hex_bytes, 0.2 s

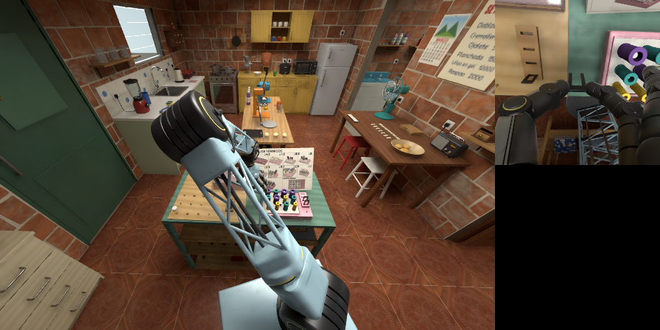R 12 727 653, 3 100 1, 100 -3 -5, 22, tips 0 -24 175, 30 99 175, 0 21 177, -30 100 175. Base. Head -15 41. Camera 1766, 0 65 76, 100 0 0

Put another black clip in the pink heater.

831A507E5800800800F3A800800800800800800800800800800800800800800800800800
